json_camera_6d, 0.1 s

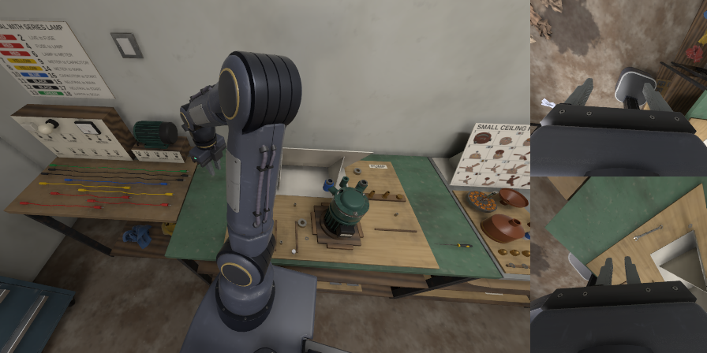R -180 -27 696, 0 62 79, 56 -65 51, 21. L -545 569 146, 1 61 79, -3 -79 61, 92. Base. Head -76 52. Camera 792, 0 -62 -78
{"right": {"position": [-0.180, -0.027, 0.696], "rotation": [-0.831, -0.436, 0.344, 0.556, -0.653, 0.515], "gripper": 0.021}, "left": {"position": [-0.545, 0.569, 0.146], "rotation": [-1.000, 0.026, -0.013, -0.029, -0.788, 0.615], "gripper": 0.092}, "base": [0.000, 0.000, 0.000], "head": [-1.333, 0.901]}

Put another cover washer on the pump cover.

{"right": {"position": [-0.170, -0.034, 0.711], "rotation": [-0.836, -0.430, 0.340, 0.548, -0.657, 0.518], "gripper": 0.037}, "left": {"position": [-0.545, 0.569, 0.146], "rotation": [-1.000, 0.026, -0.013, -0.029, -0.788, 0.615], "gripper": 0.092}, "base": [0.000, 0.000, 0.000], "head": [-1.333, 0.901]}
